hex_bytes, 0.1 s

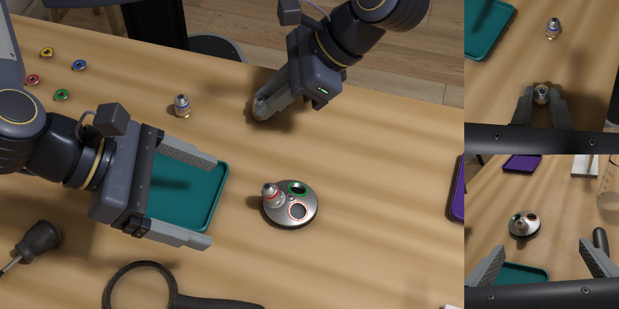R -63 542 337, 82 57 -3, -4 0 -100, 96. L 15 589 524, -65 76 0, -1 0 100, 20. Camera 1418, -4 80 59, 100 5 0

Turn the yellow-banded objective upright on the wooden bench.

800800800800800800209800800800800800800AB0
